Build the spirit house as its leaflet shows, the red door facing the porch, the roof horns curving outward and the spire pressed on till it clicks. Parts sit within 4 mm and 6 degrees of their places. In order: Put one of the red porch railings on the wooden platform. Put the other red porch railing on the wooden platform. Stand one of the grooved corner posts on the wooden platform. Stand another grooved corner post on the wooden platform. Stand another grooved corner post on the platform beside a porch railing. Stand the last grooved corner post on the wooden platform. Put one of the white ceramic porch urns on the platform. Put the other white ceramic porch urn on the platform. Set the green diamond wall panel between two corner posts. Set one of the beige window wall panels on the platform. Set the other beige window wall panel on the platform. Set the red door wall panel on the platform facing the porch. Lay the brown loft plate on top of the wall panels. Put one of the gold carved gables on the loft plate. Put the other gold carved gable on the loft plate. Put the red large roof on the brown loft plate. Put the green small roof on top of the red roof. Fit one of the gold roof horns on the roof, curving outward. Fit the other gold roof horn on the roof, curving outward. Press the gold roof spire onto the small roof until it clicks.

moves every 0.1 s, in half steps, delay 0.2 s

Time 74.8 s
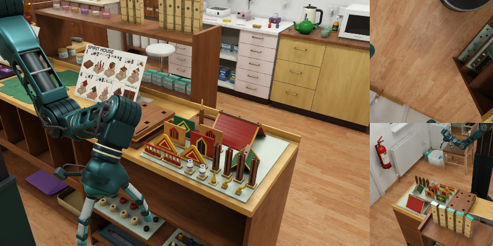C530 R460637377500600500550500587148t500416653i573542653m427542653e421604431

hold
R508502503498502496500t500506500i495497500m505497500
R521504508497506490500t500512500i490494500m510494500
R538506516496510482500t500511500i490494500m510494500
R552508521493512475500t500509500i491495500m509495500
R563510529494516468500t500506500i491495500m509495500
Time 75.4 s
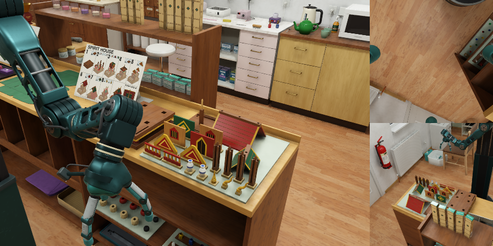C530 R464638379507600498553498585130t500427653i563537653m437537653e421604432

R573508536496520462500t500505500i491495500m509495500
R579504541497526458500t500505500i491495500m509495500
R587502547500530453500t500507500i491495500m509495500
R590496554504532448500t500508500i490494500m510494500
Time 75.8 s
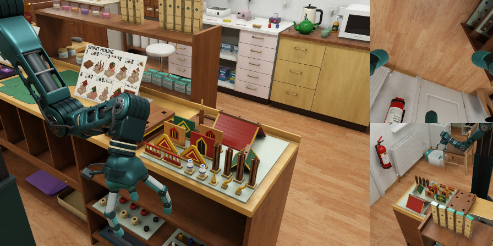C530 R480639386532594491563486576109t500434653i553531653m447531653e421607438

R586492561505536446500t500508500i490494500m510494500
R578490565510538446500t500508500i490494500m510494500
R570488567515540446500t500508500i490494500m510494500
R560486564521542448500t500508500i489494500m511494500
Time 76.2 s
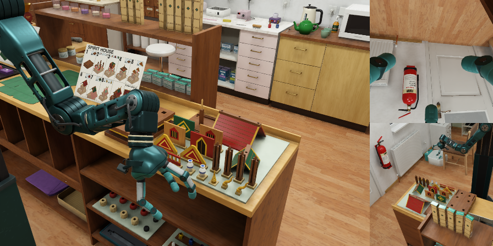C530 R500637398562576481570457557084t500444653i541524653m459524653e421610446

R551486565524542451500t500510500i489494500m511494500
R538486566529542454500t500512500i489493500m511493500
R528490566532542457500t500512500i489494500m511494500
R518496566534544461500t500513499i495497499m505497499
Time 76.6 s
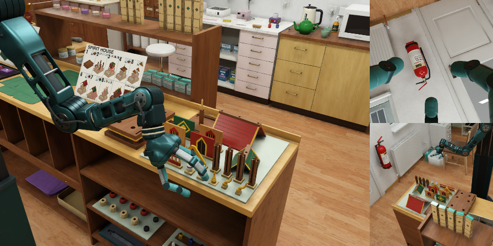C530 R512634412578554469561425525056t500457653i528516653m472516653e419613453

R508502566539544464500t500513499i496497499m504497499
R500506567541544468500t500504499
R491512566543544472500t500506498i488493496m512493496
R484516568547546477500t500502500i499499500m501499500
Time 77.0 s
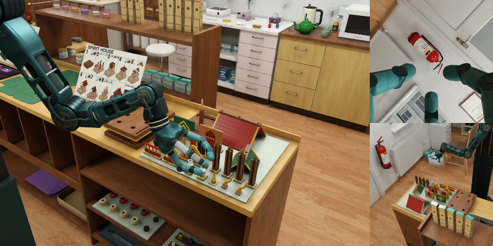C530 R515634426579542456540410485036t500471652i522512652m478512652e415615460

R478522571549544481500t500503501
R470528575551544485500t500502501
R463534577550544490500t500501500i499499500m501499500
R457538578551544495500t500510496i487492494m513492494
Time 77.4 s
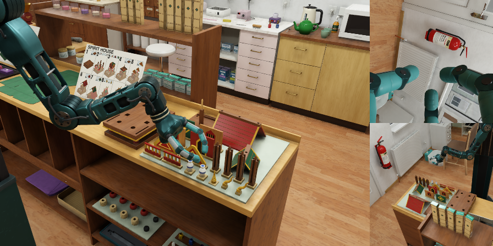C530 R510638442569549446514419444031t500474652i520511652m480511652e411618465

R452540582553544499500t500502500i501501500m499501500
R448538584550542502500i505503502m495503502
R445538584548538506500
R444536586547536510500
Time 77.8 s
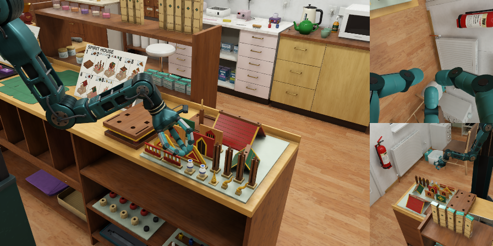C530 R499647460552568449490445417025t500478652i517510651m483510651e406619469

R443534584545536513500
R441528583544534515500
R438526584543532517500
R438522581540530520500
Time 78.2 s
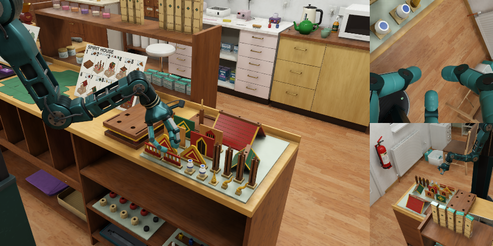C530 R487655479533587463470473409031t500477652i521512653m479512653e401621471

R438518581538528523500
R439514576533526522500
R443508570532524521500
R453508557526520519500
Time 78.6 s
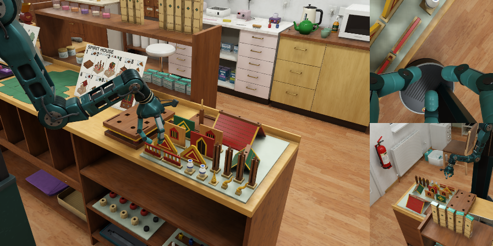C530 R473659497513598484453492412031t500477652i521512653m479512653e397622472

R461512546521516515500
R472520531514510511500
R486526515508504506500
R496522505
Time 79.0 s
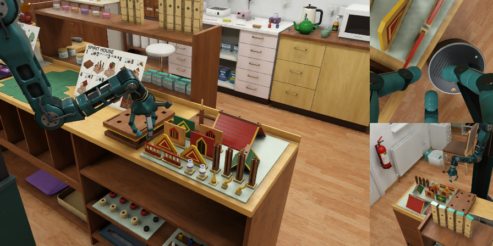C530 R464662508501600499443500418031t500477652i521512653m479512653e394622472

R500512500
hold
hold
R500500500
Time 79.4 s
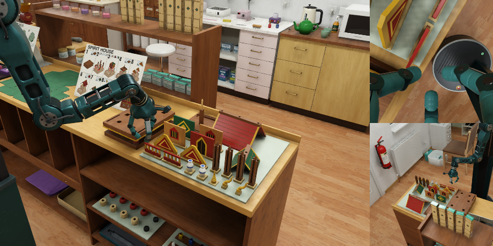C530 R463665508500600500443500418031t500477652i521512653m479512653e393622472

R504510505
R509524512
R515538521
R519548524
R516546519500500500500
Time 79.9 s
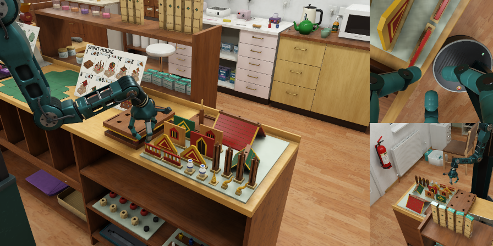C530 R465669510500600500443500418031t500477652i521512653m479512653e394622472

R509538514
R502528507
R502518501
hold
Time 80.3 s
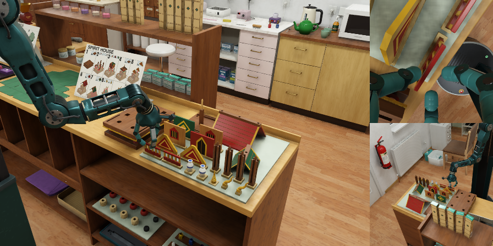C530 R468678514500600500443500418031t500477652i521512653m479512653e397622474

hold
R500500500
hold
Rt500502500i497498500m503498500
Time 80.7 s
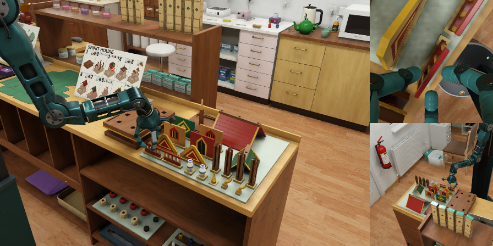C530 R468680514500600500443500418031t500477652i521512653m479512653e397622474

Rt500504500i495497500m505497500
Rt500504500
Rt500504501i495497500m505497500
Rt500504501i495497500m505497500
Rt500505500i495497500m505497500
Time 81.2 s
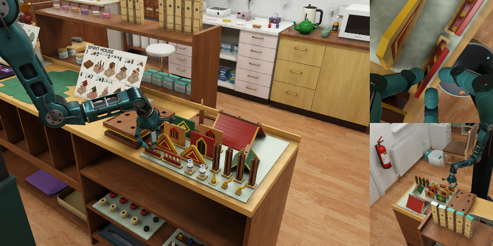C530 R468680514500600500443500418020t500481652i516509653m484509653e397622474

Rt500506500i495497500m505497500
Rt500506500i495497500m505497500
Rt500501500i495497500m505497500
Rt500500499i499500499m506496499
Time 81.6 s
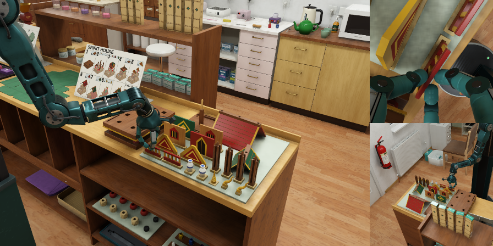C530 R468680514500600500443500418009t500486654i511506653m489506653e397622474

Rt500505498i496498498m504498498
Rt500512496i491495495m508495495
Rt500516493i486492492m512493491
Rt500516492i486491491m514491490
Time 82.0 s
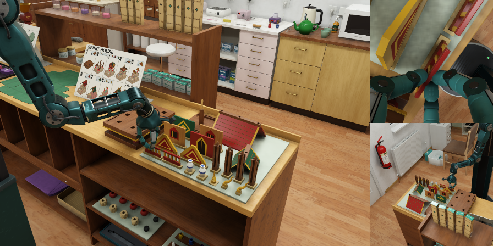C530 R468680514500600500443500418005t500486654i508505653m492504653e397622474

R500498500
R498488499i488492492m512492492
R500474500i488492492m512492492
R500452503500498500500i488492492m512492492
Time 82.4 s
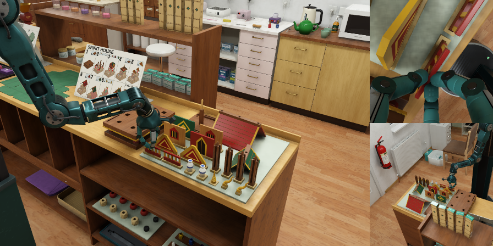C530 R468679514500600500443500418002t500487654i507504652m493504652e397622474

R497432508500496500500i489491492m512491492
R486418519500486503500i489491492m512491492
R469418532500474503500i489491493m511491492
R451438546502460501500i489491493m511491492
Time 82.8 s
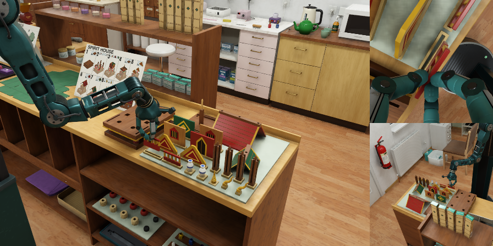C530 R466665516500600501447500415002t500487654i506504652m493504652e398621475

R434462558502448501500i489491493m511491492
R426484567503440502500i490491492m511491492
R424496573502434504500i490490492m511490492
R421500576502434504500i490490492m510490492
